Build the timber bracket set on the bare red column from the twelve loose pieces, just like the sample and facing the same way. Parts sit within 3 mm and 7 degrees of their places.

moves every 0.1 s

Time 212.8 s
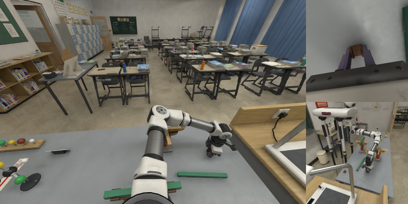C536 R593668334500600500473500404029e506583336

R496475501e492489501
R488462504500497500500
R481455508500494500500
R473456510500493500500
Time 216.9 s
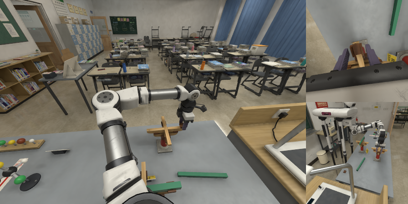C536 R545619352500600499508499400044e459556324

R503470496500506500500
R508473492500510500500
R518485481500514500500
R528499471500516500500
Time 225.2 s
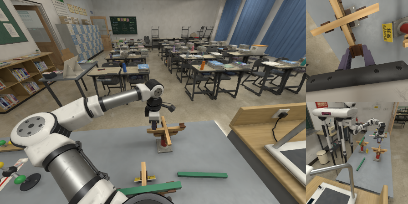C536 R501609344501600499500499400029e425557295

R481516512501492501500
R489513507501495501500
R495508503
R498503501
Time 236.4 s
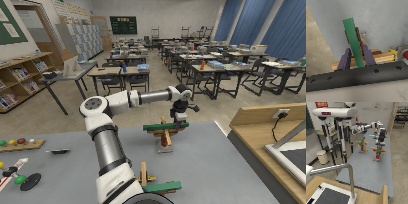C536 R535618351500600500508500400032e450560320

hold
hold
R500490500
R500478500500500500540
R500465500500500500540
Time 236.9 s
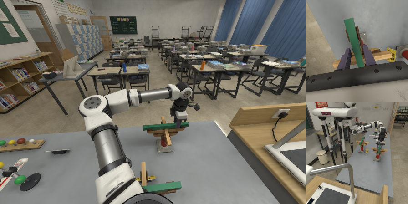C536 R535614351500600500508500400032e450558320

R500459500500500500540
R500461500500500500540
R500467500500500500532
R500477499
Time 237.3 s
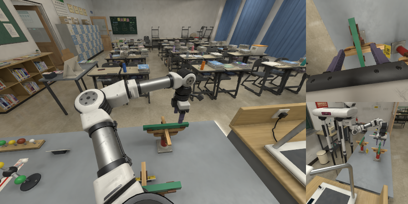C536 R535599351500600500508500400072e451551318

R500484500
R500492500
hold
hold
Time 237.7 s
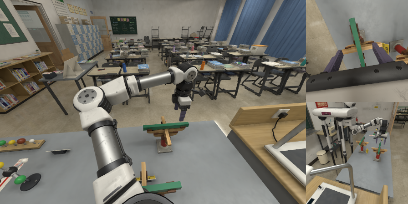C536 R535594351500600500508500400080e452549317

hold
hold
hold
hold
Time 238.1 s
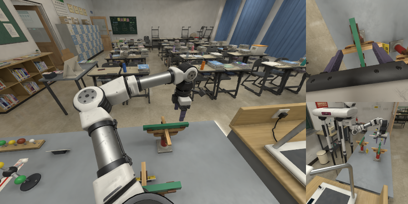C536 R535594351500600500508500400080e452549318

hold
hold
hold
hold
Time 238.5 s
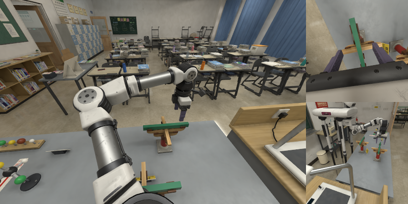C536 R535595351500600500508500400080e452549318

done
